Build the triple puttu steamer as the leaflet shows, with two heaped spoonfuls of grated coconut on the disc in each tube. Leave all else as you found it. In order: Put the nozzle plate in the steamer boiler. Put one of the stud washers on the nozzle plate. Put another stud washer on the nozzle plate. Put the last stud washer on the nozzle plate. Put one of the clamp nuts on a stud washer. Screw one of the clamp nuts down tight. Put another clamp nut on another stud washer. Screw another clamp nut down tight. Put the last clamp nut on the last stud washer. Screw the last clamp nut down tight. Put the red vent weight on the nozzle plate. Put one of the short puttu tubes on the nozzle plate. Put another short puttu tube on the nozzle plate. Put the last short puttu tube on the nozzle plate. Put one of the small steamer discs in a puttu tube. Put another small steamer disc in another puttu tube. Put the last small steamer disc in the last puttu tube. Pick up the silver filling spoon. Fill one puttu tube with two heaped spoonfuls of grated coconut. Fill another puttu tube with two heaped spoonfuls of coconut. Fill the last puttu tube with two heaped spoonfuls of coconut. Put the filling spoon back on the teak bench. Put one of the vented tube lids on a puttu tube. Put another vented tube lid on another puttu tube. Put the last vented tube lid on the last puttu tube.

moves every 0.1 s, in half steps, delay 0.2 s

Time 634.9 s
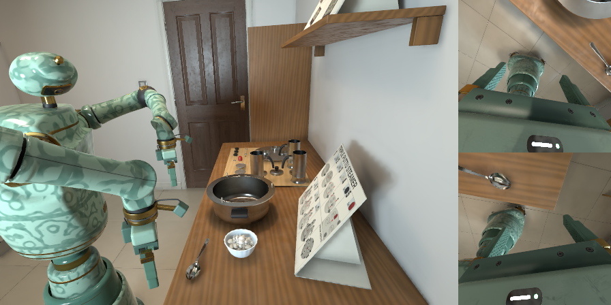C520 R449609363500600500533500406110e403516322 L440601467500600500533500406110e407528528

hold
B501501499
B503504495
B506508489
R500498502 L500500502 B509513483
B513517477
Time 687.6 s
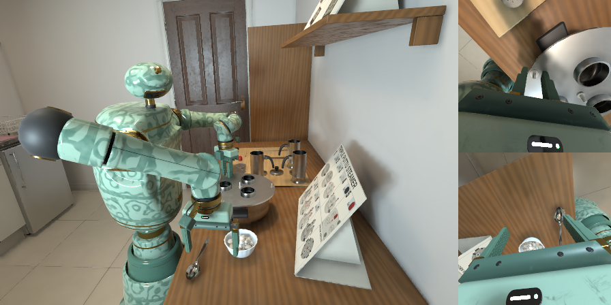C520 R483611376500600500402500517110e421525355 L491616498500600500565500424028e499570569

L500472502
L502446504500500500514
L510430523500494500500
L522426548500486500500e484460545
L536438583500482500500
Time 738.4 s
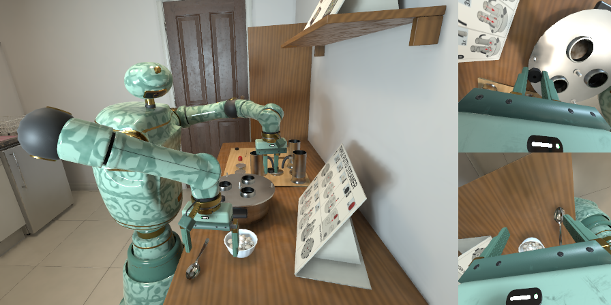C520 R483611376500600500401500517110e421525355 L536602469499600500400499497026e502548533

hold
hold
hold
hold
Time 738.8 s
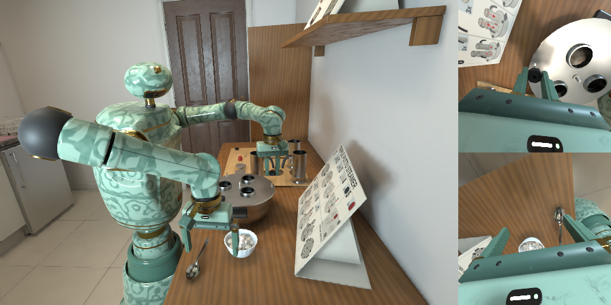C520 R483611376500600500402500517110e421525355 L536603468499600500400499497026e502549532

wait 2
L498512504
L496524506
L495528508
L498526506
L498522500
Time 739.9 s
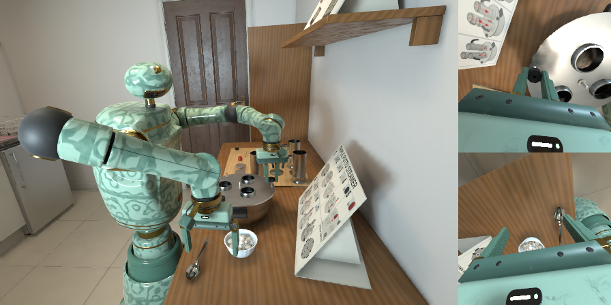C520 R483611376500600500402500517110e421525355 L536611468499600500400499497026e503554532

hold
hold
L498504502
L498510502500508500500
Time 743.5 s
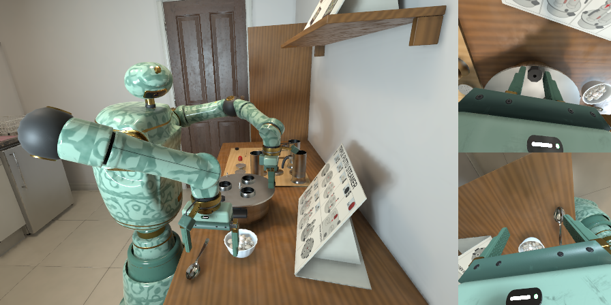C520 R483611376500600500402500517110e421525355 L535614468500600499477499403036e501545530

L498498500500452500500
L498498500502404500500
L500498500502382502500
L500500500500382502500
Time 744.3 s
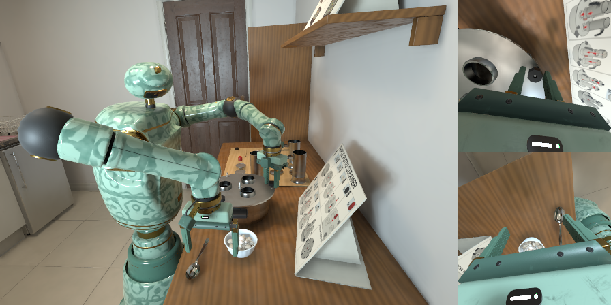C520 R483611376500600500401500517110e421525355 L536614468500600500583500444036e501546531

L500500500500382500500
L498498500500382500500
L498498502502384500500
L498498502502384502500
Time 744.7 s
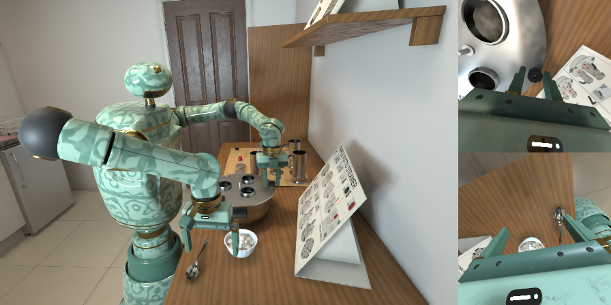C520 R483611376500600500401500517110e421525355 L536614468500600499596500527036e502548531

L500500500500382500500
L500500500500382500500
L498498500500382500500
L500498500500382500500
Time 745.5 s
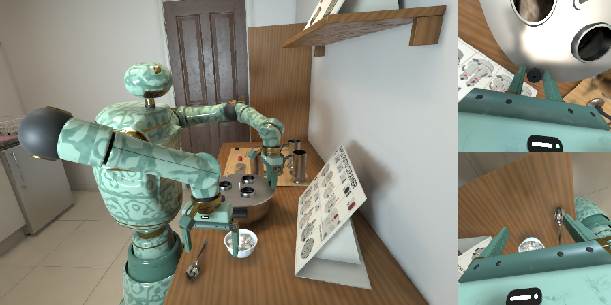C520 R483611376500600500401500517110e421525355 L536614468500600499448501586036e502551532

L498500500502384500500
L500498500500384500500
L500500500500382502500
L498500500500382502500
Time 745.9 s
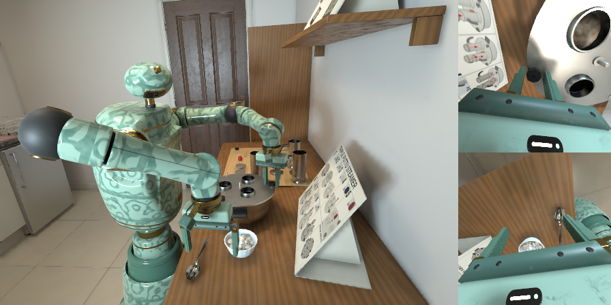C520 R483611376500600500402500517110e421525355 L536614468500600500401500517036e503554532

L498498500500382500500
L498498502500390500500
L500500502500432500500
L500500500500474500500
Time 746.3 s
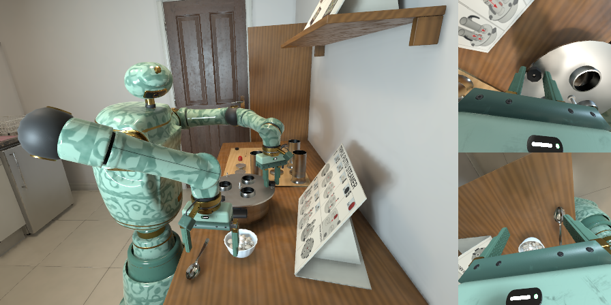C520 R483611376500600500401500517110e421525355 L535614468500600499420500440036e503557533

hold
hold
L498498502500502500464
hold
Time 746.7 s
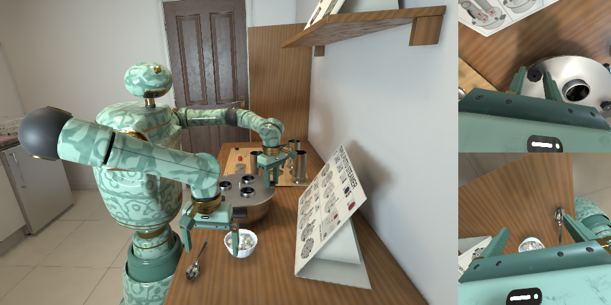C520 R483611376500600500402500517110e421525355 L536614468500600500423500436036e503557533

hold
hold
L498500500500508500500
L498500500500548500500
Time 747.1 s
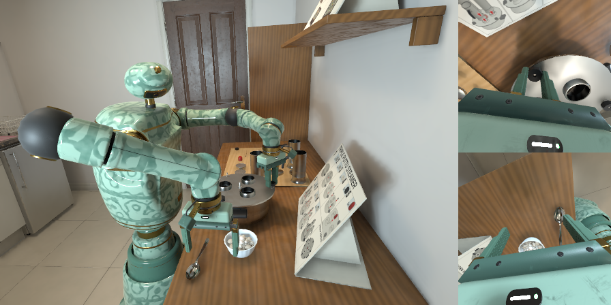C520 R483611376500600500401500517110e421525355 L536614468500600500423500437026e503557533

L498500500500592500500
L498500500500614500500
L498500500500616500500
L498500500500616500500
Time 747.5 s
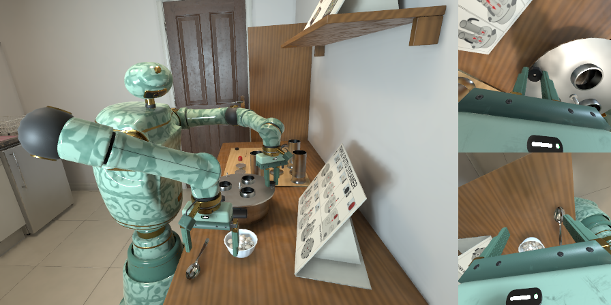C520 R483611376500600500401500517110e421525355 L536614468500600500400500498026e503555533

L496500500500616498500
L496500500498618498500
L496500500498620500500
L496500500498618500500
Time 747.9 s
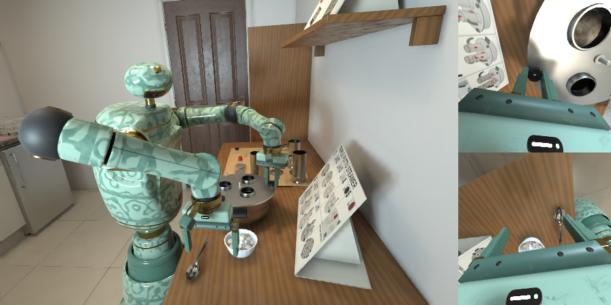C520 R483611376500600500402500517110e421525355 L536614468500600500433500574026e502552532

L496500500498618500500
L494500500498616500500
L494500502498616500500
L494500502498618500500
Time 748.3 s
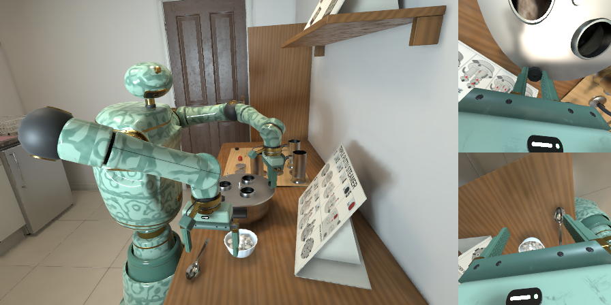C520 R483611376500600500402500517110e421525355 L536614468500600501502499600026e502550531

L496500502498618500500
L496500502498618500500
L496500502498618500500
L496500502498618500500
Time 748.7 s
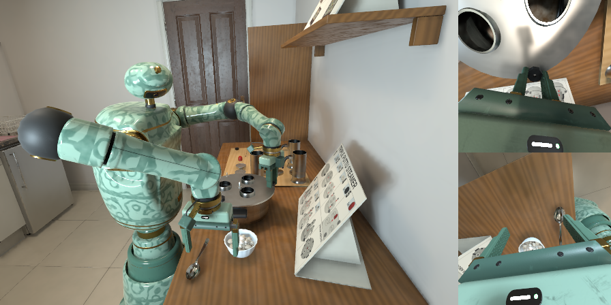C520 R483611375500600500402500517110e421525355 L536614468500600501578499563026e502548531

L498500502498618502500
L498500502498618502500
L498500502498618500500
L498500502498616500500
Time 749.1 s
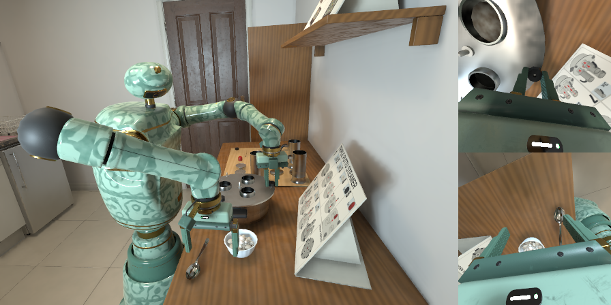C520 R482611376500600500401500517110e421525355 L535614468500600500596500470026e501547530

L500500502498618500500
L500500502498618500500
L500500502498618500500
L500500502498618500500
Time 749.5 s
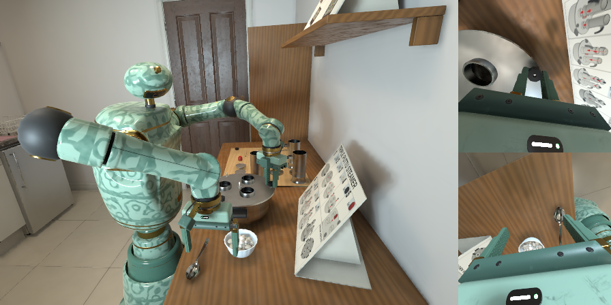C520 R482611376500600500401500517110e421525355 L535614468500600500539500408026e501545530

L502500500498610500510
L502500500498570500500
L500500500
L498500500500504500500
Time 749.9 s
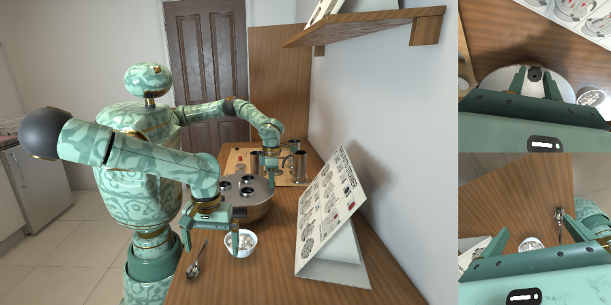C520 R483611376500600500401500517110e421525355 L536614468500600500478500403036e501545530

hold
hold
hold
L500498502500452500500
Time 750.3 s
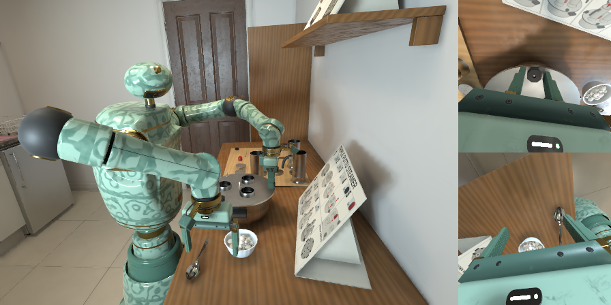C520 R483611376500600500401500517110e421525355 L535614468500600500477500403036e501545530

L500498502500402500500
L498498500500384500500
L498500500500382502500
L498500500500382502500e504514502
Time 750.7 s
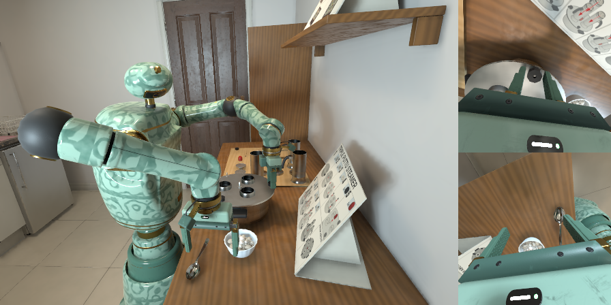C520 R483611376500600500401500517110e421525355 L536614468500600500542500409036e501545530

L500500502500382500500
L500498500500382500500
L498498500500382500500
L498500500500382500500
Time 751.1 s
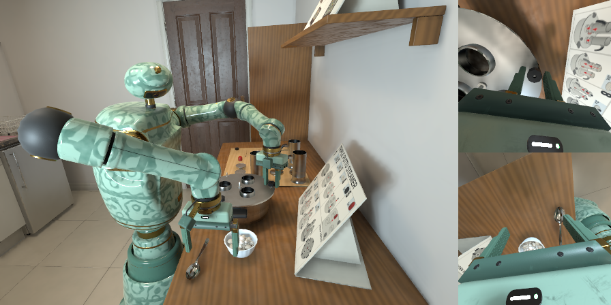C520 R483611376500600500402500517110e421525355 L536614468500600500597500474036e502547531

L500500500500382500500
L500498500500382500500
L498498502502382500500
L498498502502382502500
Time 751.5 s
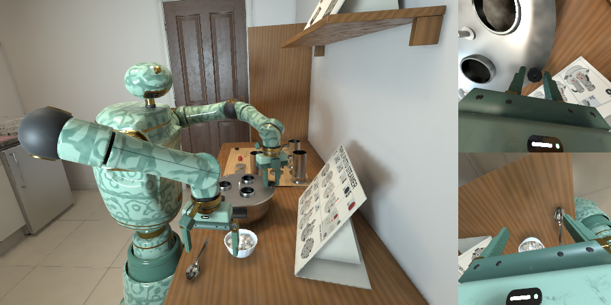C520 R483611376500600500402500517110e421525355 L536614468500600499588500548036e502548531

L500500500500382500500
L500500500500382500500
L498500500500382500500
L498498500500382500500
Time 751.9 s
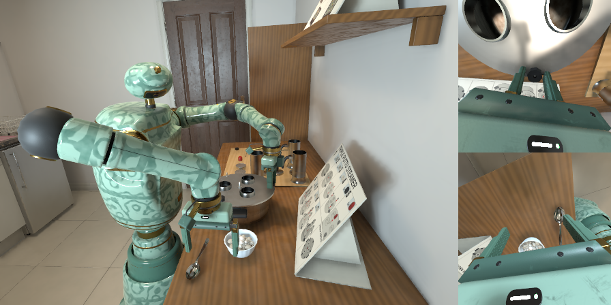C520 R483611376500600500402500517110e421525355 L536614468500600500520500598036e502550532

L500498502500382500500
L500498502500382502500
L500500500500380502500
L498500500502382502500e500518502
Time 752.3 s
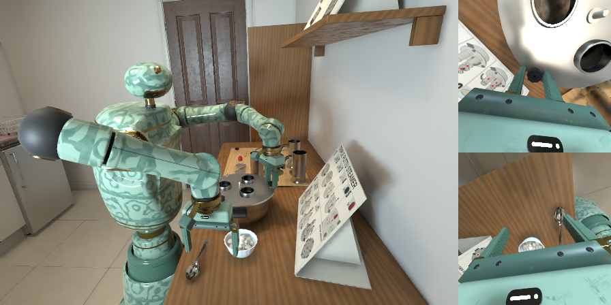C520 R483611376500600500402500517110e421525355 L536614468500600499438501578036e502551532

L498500500502382500500
L500498500500382500500
L498500500500380500500
L500498500500382500500
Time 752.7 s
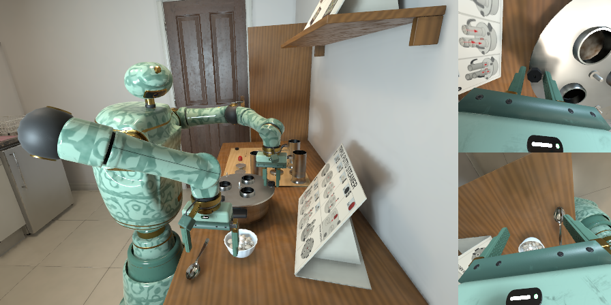C520 R483611376500600500401500517110e421525355 L536614468500600499400500491036e503555532

L498500500500392502500
L498498500500432502500
L500498502500474500500
hold
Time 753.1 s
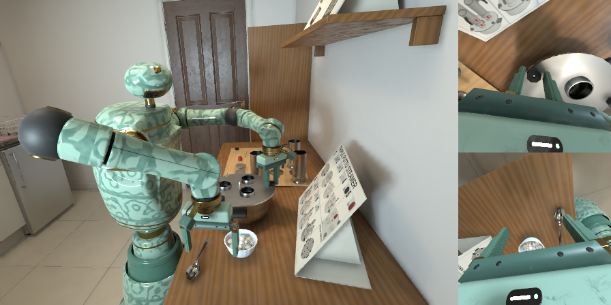C520 R483611376500600500402500517110e421525355 L536614468500600500425500434036e503557533

hold
L498500500500502500464
hold
hold
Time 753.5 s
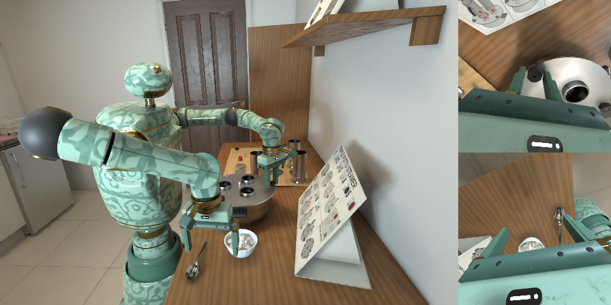C520 R483611376500600500402500517110e421525355 L536614468500600499425500434027e503557533

hold
L498500500500508500500
L498500500500548500500
L498500500500592500500
L498500500500612500500
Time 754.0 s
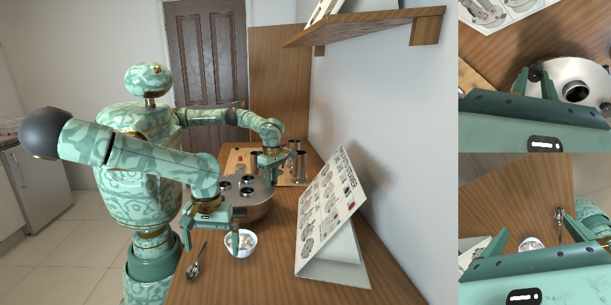C520 R483611376500600500401500517110e421525355 L536614468500600500416500446026e503556533

L498500500500616500500
L498500500500618498500
L498500500498618498500
L498500500498618498500
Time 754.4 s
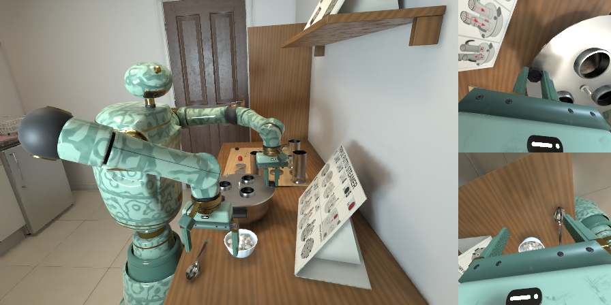C520 R483611376500600500401500517110e421525355 L536614468499600500401499516026e502553532

L498500500498620498500
L498500500498618498500
L498500500498618500500
L498500500496618500500
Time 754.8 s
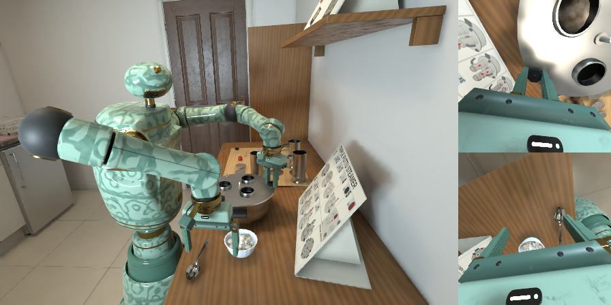C520 R483611376500600500402500517110e421525355 L536614468500600501449499586026e502551531

L498500500496620500500
L498500500496618500500
L498500500496618500500
L498500500498618500500
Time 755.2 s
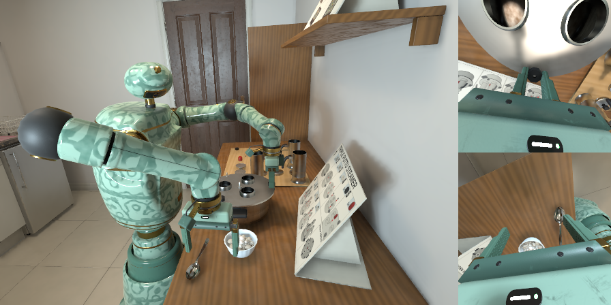C520 R483611376500600500402500517110e421525355 L536614468500600501543499590026e502549531

L498500500498620502500
L498502500498618502500
L498502500498618502500
L498502500498620502500
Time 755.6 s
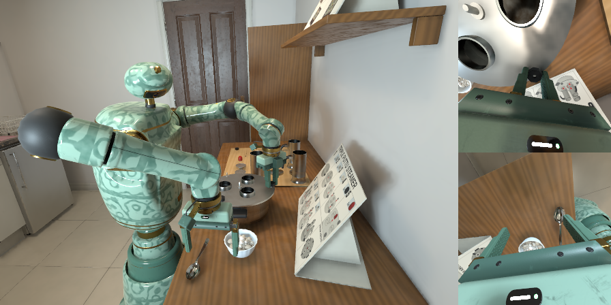C520 R483611376500600500401500517110e421525355 L536614468500600500597499526026e502547531

L498502500498618502500
L498502500500618500500
L498502500500618500500
L498502500500618500500
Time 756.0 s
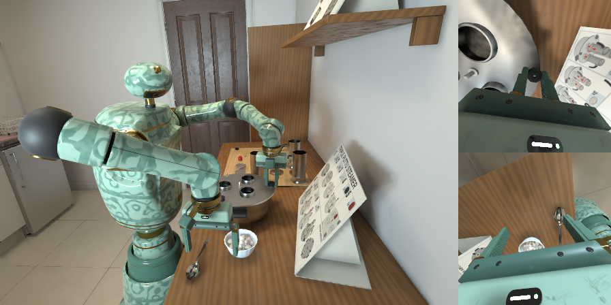C520 R483611376500600500401500517110e421525355 L536614468500600500587500451026e501546530

L498502500498618500500
L498502500498618500500
L498502500500610500510
L498502500500570500500
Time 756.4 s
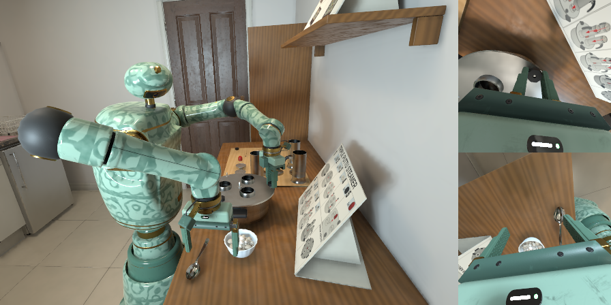C520 R483611376500600500402500517110e421525355 L536614468500600500508500400026e501545530

L498502500498526500500
hold
hold
hold
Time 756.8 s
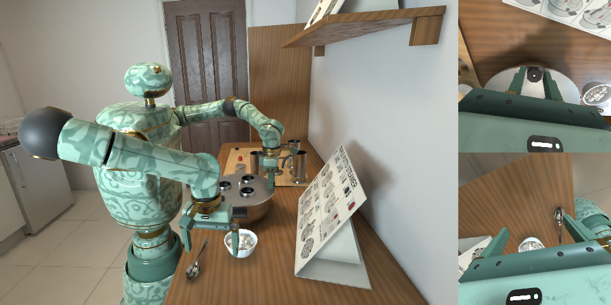C520 R483611376500600500402500517110e421525355 L535615468500600500477500403036e501545530

L500498500500450500500
L500498500502402500500
L500498502502384502500
L500500500500384500500
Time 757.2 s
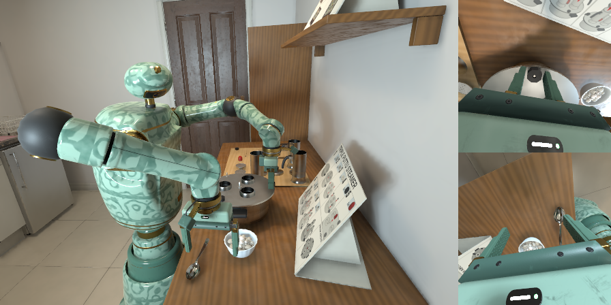C520 R483611376500600500402500517110e421525355 L536614468500600500512500401036e501545530

L500500502500382500500e504510504
L498498502500382500500
L500498500500382500500
L498498500500382500500
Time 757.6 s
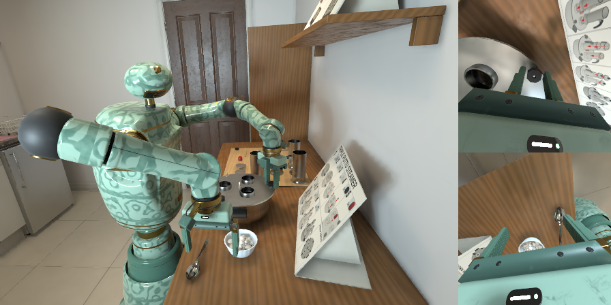C520 R483611376500600500402500517110e421525355 L536615468500600500583500444036e501547531

L498500500500384500500
L500500502500382500500
L500500500500382502500
L500498500500382502500
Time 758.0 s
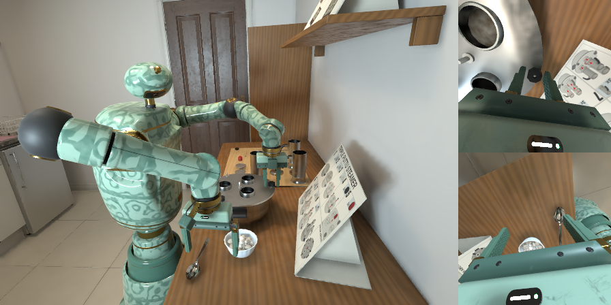C520 R483611376500600500402500517110e421525355 L536614468500600500599500515036e502548531

L498498500502384500500
L498498502502384500500
L498500500500384500500e502512506
L500500500500382500500
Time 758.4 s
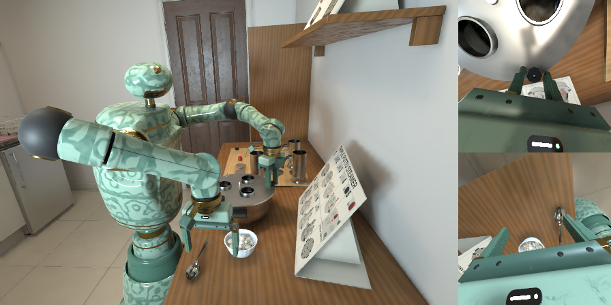C520 R483611376500600500402500517110e421525355 L536614468500600500543500590036e502549531

L500500502500382500500
L500498502502384500500
L500498500502382502500
L500500500500382500500
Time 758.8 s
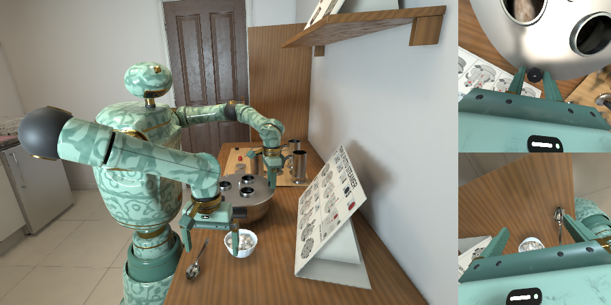C520 R483611376500600500401500517110e421525355 L536614469500600500459500591036e502551532

L500500500500384500500
L500498502500384500500
L498498500500382502500
L498500500500382502500e502520502
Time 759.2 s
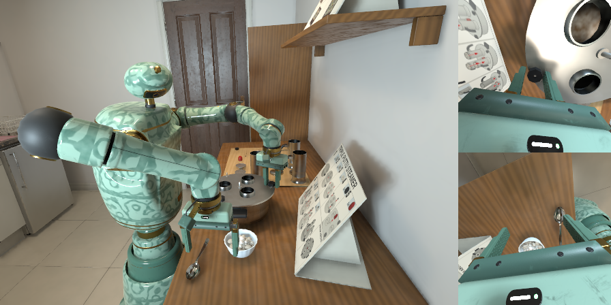C520 R483611376500600500401500517110e421525355 L536614468500600500404500528036e502553532

L498500500500382500500
L500500502502390500500
L500498502500432500500
L500498500500476500500
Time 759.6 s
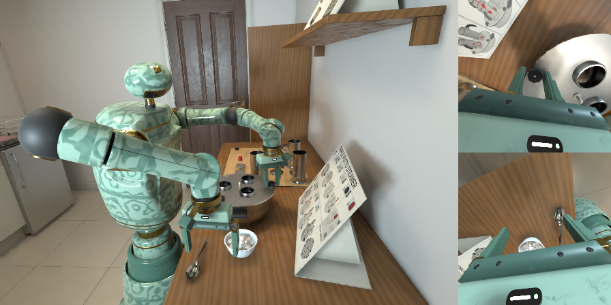C520 R483611376500600500402500517110e421525355 L536615469500600500416500446036e503557533

hold
L498500500
L498498500500500500464
hold
